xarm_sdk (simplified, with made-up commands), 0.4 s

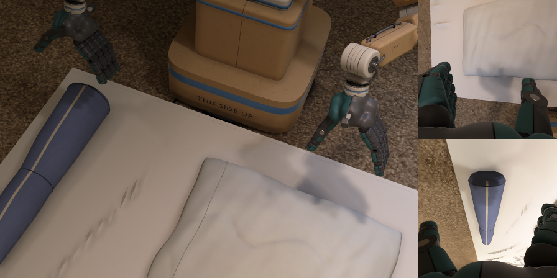R 492 -419 356, 31 1 -95, 0 100 1, 156, tips 0 -123 161, 43 121 166, 14 121 166, -14 121 166, -43 121 166. L 507 430 415, 34 20 -92, 1 -98 -21, 156, tips 0 97 180, 43 -93 183, 14 -93 183, -14 -93 183, -43 -93 183. Camera 1447 353 1673, -54 -18 -82, -38 92 5
right.set_servo_cartesian([492.5, -419.5, 355.5, 179.5, 18.2, 179.7])
right.set_gripper_position(850)
right.move_thumb(0.0, -123.5, 161.1)
right.move_index(42.7, 120.5, 166.2)
right.move_middle(14.2, 120.5, 166.2)
right.move_ring(-14.2, 120.5, 166.2)
right.move_little(-42.7, 120.5, 166.2)
left.set_servo_cartesian([507.1, 429.7, 414.6, -167.3, -19.4, -3.7])
left.set_gripper_position(850)
left.move_thumb(0.0, 96.6, 180.2)
left.move_index(42.7, -93.4, 183.4)
left.move_middle(14.2, -93.4, 183.4)
left.move_ring(-14.2, -93.4, 183.4)
left.move_little(-42.7, -93.4, 183.4)

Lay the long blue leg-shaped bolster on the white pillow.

right.set_servo_cartesian([492.1, -420.0, 317.2, 179.5, 18.2, 179.7])
right.move_thumb(0.0, -124.0, 160.7)
right.move_index(42.7, 121.2, 166.0)
right.move_middle(14.2, 121.2, 166.0)
right.move_ring(-14.2, 121.2, 166.0)
right.move_little(-42.7, 121.2, 166.0)
left.set_servo_cartesian([507.4, 430.5, 376.3, -167.3, -19.5, -3.8])
